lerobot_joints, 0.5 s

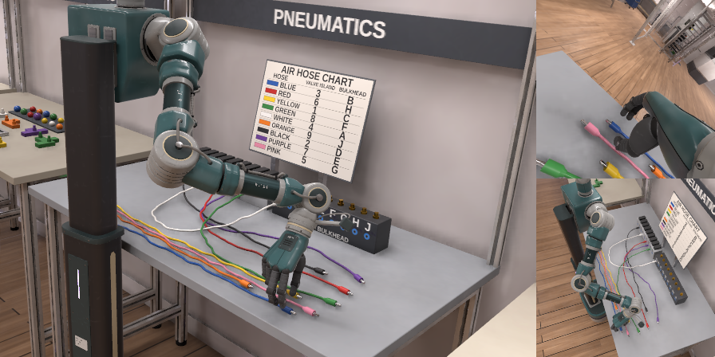R joints -49 24 51 92 27 -103 136, -64 -564 39, 1 1 -100, -100 3 -1, 40, tips 15 19 124, 24 74 125, 6 74 125, -10 40 66, -21 39 60. Torso joints 893. Base. Camera -1106 -1118 714, 81 48 -32, 53 -85 6
{"j1.pos": -49.5, "j2.pos": 24.3, "j3.pos": 51.2, "j4.pos": 92.4, "j5.pos": 26.6, "j6.pos": -103.0, "j7.pos": 136.4, "grip.pos": 42, "thumb_x.pos": 14.9, "thumb_y.pos": 19.5, "thumb_z.pos": 124.1, "index_x.pos": 24.0, "index_y.pos": 74.2, "index_z.pos": 125.5, "middle_x.pos": 6.4, "middle_y.pos": 74.4, "middle_z.pos": 125.2, "ring_x.pos": -9.8, "ring_y.pos": 40.0, "ring_z.pos": 66.0, "little_x.pos": -20.9, "little_y.pos": 38.9, "little_z.pos": 59.6, "t1.pos": 893.0, "forward.pos": 0.0, "left.pos": 0.0, "turn_left.pos": 0.0}

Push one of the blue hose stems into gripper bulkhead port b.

{"j1.pos": -49.0, "j2.pos": 25.0, "j3.pos": 49.6, "j4.pos": 89.8, "j5.pos": 26.6, "j6.pos": -101.0, "j7.pos": 137.5, "grip.pos": 32, "thumb_x.pos": 14.9, "thumb_y.pos": 23.5, "thumb_z.pos": 124.2, "index_x.pos": 24.1, "index_y.pos": 68.2, "index_z.pos": 125.5, "middle_x.pos": 6.4, "middle_y.pos": 68.9, "middle_z.pos": 125.2, "ring_x.pos": -10.0, "ring_y.pos": 40.1, "ring_z.pos": 65.0, "little_x.pos": -20.7, "little_y.pos": 38.8, "little_z.pos": 59.7, "t1.pos": 893.6, "forward.pos": 0.0, "left.pos": 0.0, "turn_left.pos": 0.0}
